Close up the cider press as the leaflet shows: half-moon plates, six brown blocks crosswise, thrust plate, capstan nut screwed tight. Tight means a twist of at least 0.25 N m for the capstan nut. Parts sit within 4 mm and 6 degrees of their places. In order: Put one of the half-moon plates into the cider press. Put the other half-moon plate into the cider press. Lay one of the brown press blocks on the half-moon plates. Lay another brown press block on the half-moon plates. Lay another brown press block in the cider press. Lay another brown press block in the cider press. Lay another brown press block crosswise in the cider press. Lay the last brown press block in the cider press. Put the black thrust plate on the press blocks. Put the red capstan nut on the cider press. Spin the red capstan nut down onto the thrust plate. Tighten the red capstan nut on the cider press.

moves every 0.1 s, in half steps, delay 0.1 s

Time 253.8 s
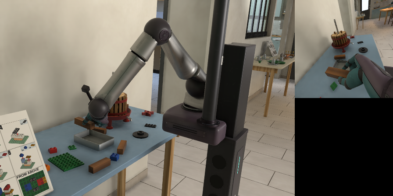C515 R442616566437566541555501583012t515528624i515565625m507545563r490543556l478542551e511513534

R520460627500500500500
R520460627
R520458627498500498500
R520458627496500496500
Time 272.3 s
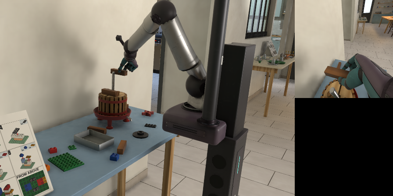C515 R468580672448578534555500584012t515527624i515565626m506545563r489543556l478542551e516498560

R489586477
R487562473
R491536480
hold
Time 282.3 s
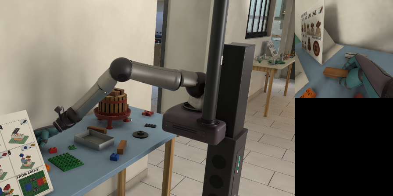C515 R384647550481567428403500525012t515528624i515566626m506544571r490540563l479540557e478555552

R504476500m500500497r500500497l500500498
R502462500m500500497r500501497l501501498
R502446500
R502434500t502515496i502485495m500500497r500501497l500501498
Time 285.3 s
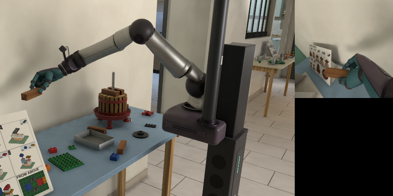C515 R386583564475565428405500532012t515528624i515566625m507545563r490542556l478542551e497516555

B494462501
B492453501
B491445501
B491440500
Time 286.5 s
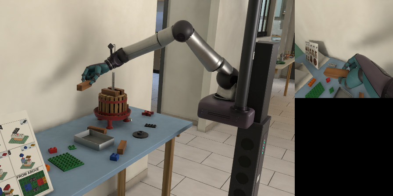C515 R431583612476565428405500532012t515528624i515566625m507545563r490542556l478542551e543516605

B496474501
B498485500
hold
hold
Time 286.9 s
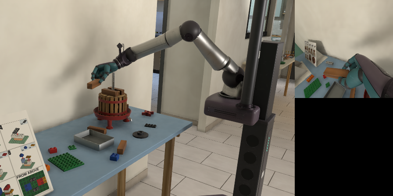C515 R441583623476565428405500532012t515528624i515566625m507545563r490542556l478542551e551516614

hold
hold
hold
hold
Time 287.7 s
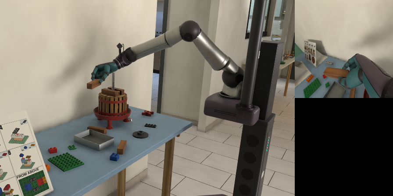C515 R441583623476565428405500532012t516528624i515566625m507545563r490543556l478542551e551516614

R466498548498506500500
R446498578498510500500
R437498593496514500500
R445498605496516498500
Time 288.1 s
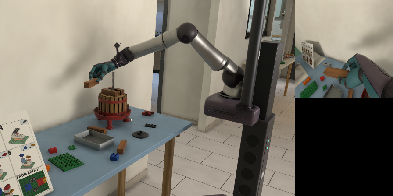C515 R436583630474565428406500534012t516528624i515566625m507545563r489543556l478542551e547520618

R460498614496516498500
R486498621496518500500
R508498623496518500500
R536502618494518500500e496500542
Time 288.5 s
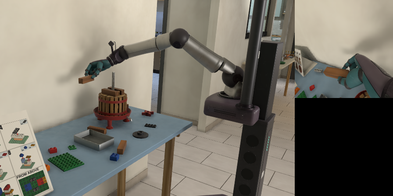C515 R428583648469564430409502542012t516528624i515566625m507545563r489543556l478542551e541527628

R557506611496516500500
R577510598496516500500
R592514583496514500500
R595524563496512500500t500515496i502486496
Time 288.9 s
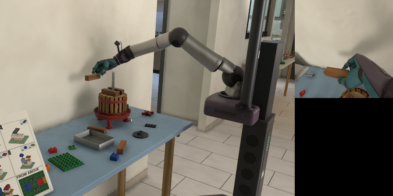C515 R435585668462562431414504551012t516528624i515566625m507545563r489543556l478542551e541525635

R590532540
R571536515
R552534497
R530524491500500500500
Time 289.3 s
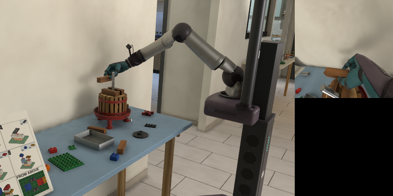C515 R450590676458561433417505556012t515528624i515566625m507545563r489543556l478542551e545519636

hold
hold
hold
R512502493
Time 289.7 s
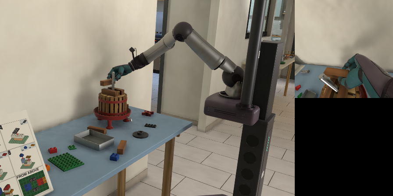C515 R453593675458561433417505556012t515528624i515566625m507545563r489543556l478542551e546518636

R521506487502498500500e503498488
R521514487e499504488
R512520493
R506520498
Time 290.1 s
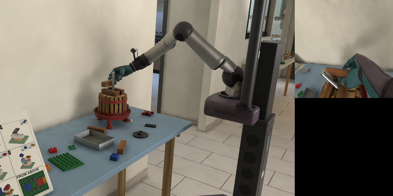C515 R455594674458561433417504555012t515528624i515566625m507545563r489543556l478542551e546518634

R504516502
hold
hold
R502498500
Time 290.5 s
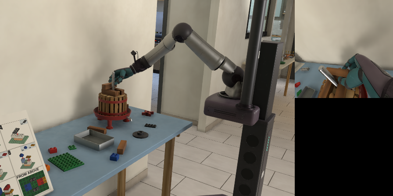C515 R456597673459561433417504555012t515528624i515566625m507545563r489543556l478542551e545520634

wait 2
R502498500498500502500t501508498i501493498
R504500500t499500500i500499500
R504500500496500502500t500498500i500502500
R504500500496500502500t500496500i500504500
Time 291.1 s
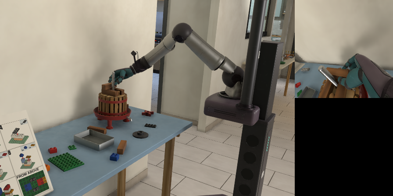C515 R456597673458561432417504555014t515527625i515567626m507545563r489543556l478542551e545520635

R504498500t500496500i500504500
Rt500497500
Ri500501500m500499505r500498503l500498504
Rm500499506r501497504l500499503
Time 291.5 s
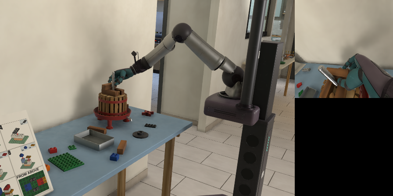C515 R456598673458559431417505555020t515523625i515571626m507545563r489543556l478542551e545520635

Rm500500506r500499505l501498506
Rm500500506r500500503l501500503
R504492504502500500500m500500505r500500502l500500503
R508478508504500498500m500499504r500500502l500500502
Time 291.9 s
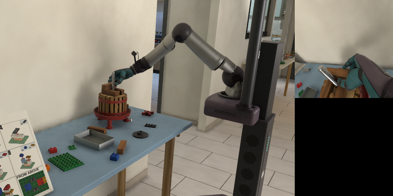C515 R456597673458559431417505555020t515523625i515571625m507544571r490541562l479540556e545520635

R515464523t500493500i500506500r500500502
R528454543504498498500r500500502
R537470570504498500500t500495500r500500502l501500501
R538500594504496500500r500500502
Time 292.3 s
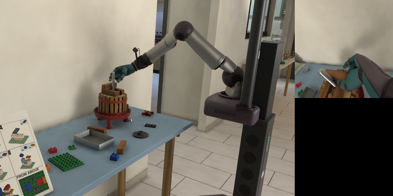C515 R458592678459561433417504555027t515517625i515576626m507543574r490541564l478540558e547517636

R535534606504496500500l500500501e473544571
R529556610504496500500
R527566609504496500500
R525568609504496500500
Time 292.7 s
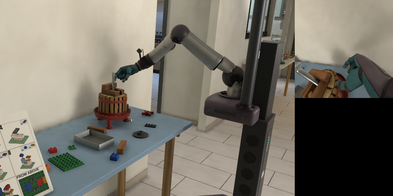C515 R464598695460563433415503553028t515516625i515577625m507543574r490541565l478540559e544522647

R525570609504496500500
R523570607504496500500
R523570607504496500500
R523570607506496500500
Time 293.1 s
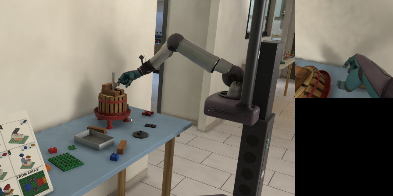C515 R467610714463565434414502551028t515516625i515577625m507543574r490541565l478540559e541534663

R523572605
R521574597504498502500
R518576579502498502500
R514574549
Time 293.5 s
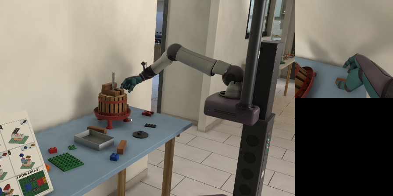C515 R471623732464567435413500549028t515517625i515577625m507543574r490541565l478540559e542549679

R507558522
R504534506
hold
hold
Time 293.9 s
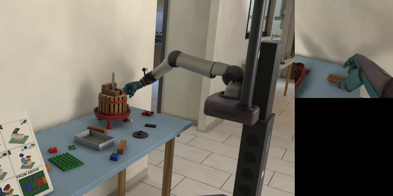C515 R472632737464566434412500548028t515517625i515577625m507543574r490541565l478540559e545560686

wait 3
R500498498
hold
hold
R496526490
R495552484
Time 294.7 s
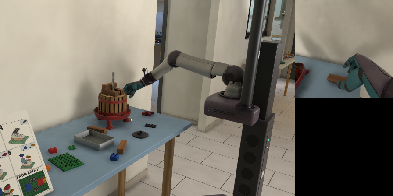C515 R472632736464567435412500548028t515517625i515577625m507543574r490541565l478540559e545560686

R493568482
R497564488t500506500i500495500
R500552494
R502538498i500495500
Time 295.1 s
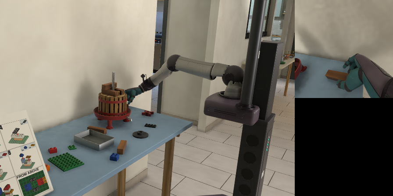C515 R470643734464567435412500548025t515519625i515575626m507543574r490541565l478540559e544566686

R502522500t500505499i500495499
R502510500t500500499i500499500
Rt500501500
Rt500499500i500501500
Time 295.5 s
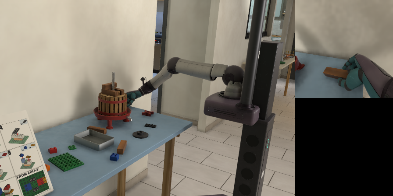C515 R470647734464567435412500548018t515523624i515571625m507543574r490541565l478540559e545569687

hold
hold
Rt500504500i500496500
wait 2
Rt500503500i500496500
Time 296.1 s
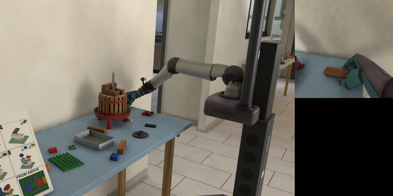C515 R470647734464567435412500548014t515526624i515568625m507543574r490541565l478540559e545570687

Rt500499500i500496500
Rt500501500i500499500
Rt501507498i501494498m499500499r500500499l501500499
Rt501513497i501490497m500500497r500500497l501500497
R502494498t501514496i502488496
R502488500i502487497m500500497r500500497e492498492
R502476500t501513497m500500497r500500497l501500498
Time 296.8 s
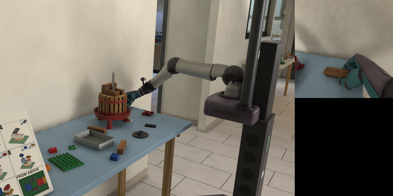C515 R470647734464567435412500548012t515528624i515566625m507543572r490541563l479540557e545569687

R502462500m500500497l501501498
R500446500i501487496m500500497r500500497l500501498
R502436498
R502442498m500500497r500501497l500500498
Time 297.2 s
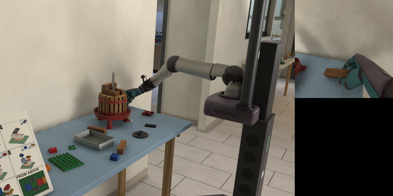C515 R470642734464567435412500548012t515528624i516566625m507543568r490541560l479540555e544566686

R502462500
R502482500500500498500m500500497r500501498l500501498
hold
hold
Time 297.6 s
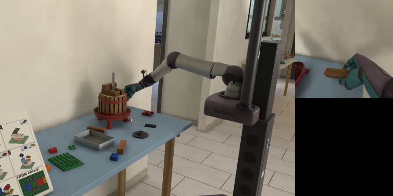C515 R470635734464567435413500548012t515528624i515565625m507543565r490541557l479541552e543561684

Rm500501499r499501499l500501499
R502494496
R511472486
R521444475500502502500
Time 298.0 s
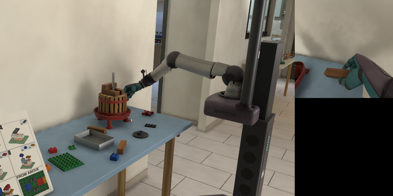C515 R471634734464567435413501549012t515528624i515565625m507544563r490542556l478542551e543561684

R534414462498502502500
R542398454
R544390450496502500500
R545388448496502500500
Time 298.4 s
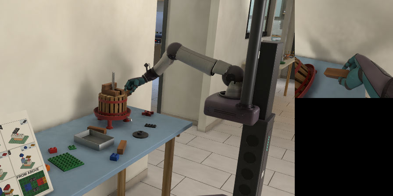C515 R476620727463566435413500550012t515528624i515565625m507544563r489542556l478542551e542548677

R545388444496502500500
R545390438496502500500e521406433
R543396430494502500500
R540404420494502502500
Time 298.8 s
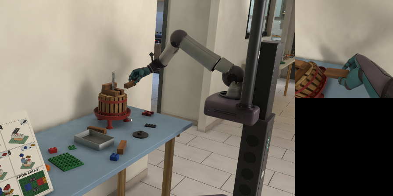C515 R483602718461565434414501552012t515528624i515565625m507544563r489542556l478542551e545529666

R535422406494502502500
R525442391
R514466379496502500500
R498484374496502500500e532450411
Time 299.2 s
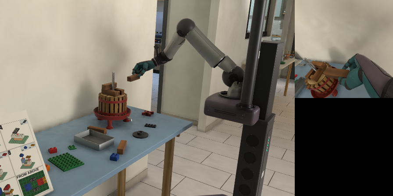C515 R488589701460563433415502553012t515528624i515565625m507544563r489542556l478542551e551514652

R482494373496502500500e526464415
R466498378496502500500
R447500385496502500500
R435502395496502502500
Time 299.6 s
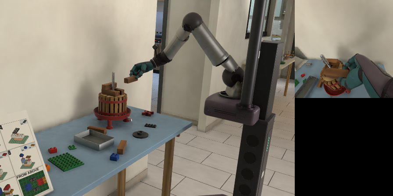C515 R484588680458561433416503554012t515528624i515565625m507544563r489542556l478542551e556507637

R428510410
R427520432498502502500e480522465
R440530467e467534482
R454532494e462538496
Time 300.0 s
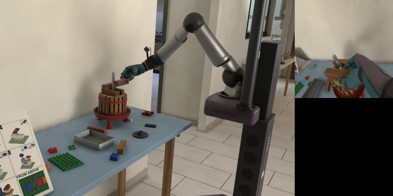C515 R471590665458560432417503555012t515528624i515565625m507544563r489542556l478542551e557507629

R476522509
R492510508
hold
hold
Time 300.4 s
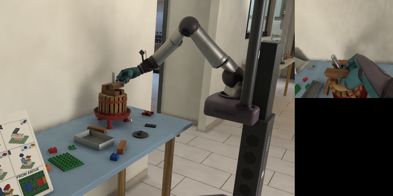C515 R467594665457560432417503555012t515528624i515565625m507544563r489542556l478542551e552512629

hold
hold
R504498502
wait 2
R502502504498500500500
R502506504
R502510504498500502500
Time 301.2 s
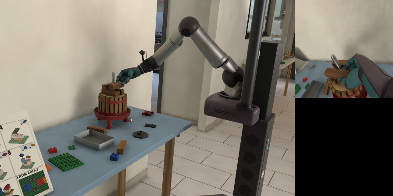C515 R467594666457559432417503555012t515528624i515565625m507544563r489542556l478542551e552512629

R502512502
R504512502
R504510500
hold
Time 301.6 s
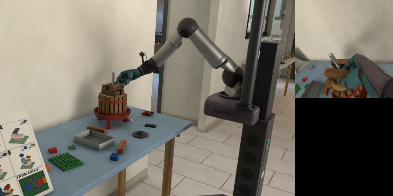C515 R467597666457559431417503555012t515528624i515565625m507544563r489542556l478542551e550513630

hold
hold
Rt501507499i501494499
R504500500498500500500t501500500i500499500
R504500500496500502500t500498500i500502500
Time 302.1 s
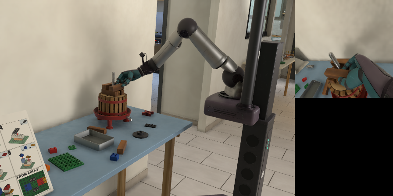C515 R467597666457559431417503555012t515527624i515565625m507544563r489542556l478542551e550514630

R506500500t500497500i500503500
Ri500503500
hold
Rt500499500m500499503r500499502l500499502
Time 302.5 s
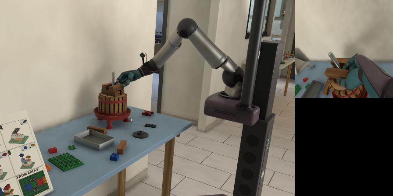C515 R467598666456557430417504555017t515524624i515569625m507544563r489542556l478542551e550514631

R502498500i500501500m500500506r500499504
Rm500499507r501497505l501498505
Ri500501500m500500506r500499506l501499503
R504492502m500500502l501498505
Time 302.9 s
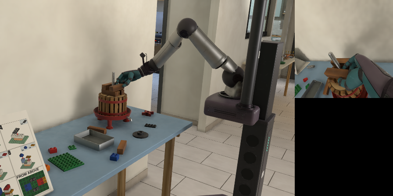C515 R467598666456557430417504555018t515524624i515570625m507543569r490540561l478541555e550514631

R506480506502500500500m500500502r500501503
R515462517504506498500t500493500i500507500m499500502r500500502
R531444526504514498500r500500502l500500502
R546434508504524498500i500505500m500500502e568440465
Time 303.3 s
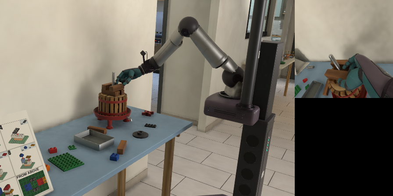C515 R468594667456558432418504557023t515521624i515574625m506543572r490540565l479539559e552512630

R555430471504534500500e601424441
R557436429504540498500e628420424
R553446404502542498500e642426425
R539458396502542498500
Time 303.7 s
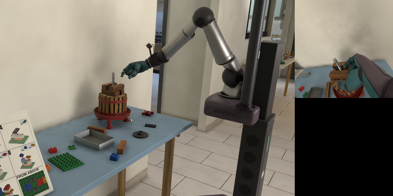C515 R476583662443560443431502572028t514517624i515577625m507543574r490540566l478539560e567500622

R523470395502544498500
R505484394502544496500
R489496395502544496500
R477512401502544496500
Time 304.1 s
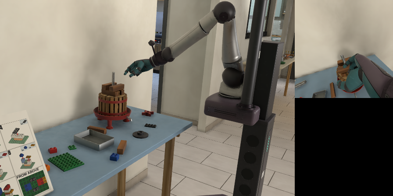C515 R479578646432562460451502587028t514517624i515577625m507543574r490540566l478539560e587493609

R464530412502544498500
R458550426502544498500
R455566442502542498500
R454578454502542498500
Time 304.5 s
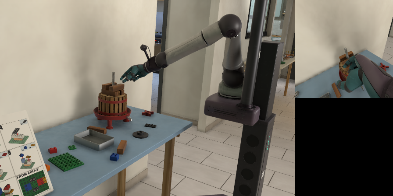C515 R472584632425563480476502597028t514517624i515577625m507543574r490540566l478539560e588507583

R456586462502542498500
R455592468500544496500
R455596472500544496500
R453600476500544496500
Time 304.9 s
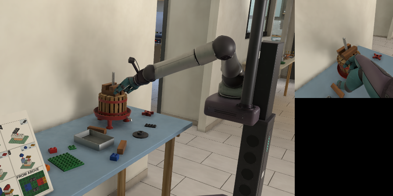C515 R464598626424565500501501600028t514517624i515577625m507543574r490540566l478539560e581529568

R451606474500542496500
R453610476500540496500
R457612478500536496500
R467604484500526498500
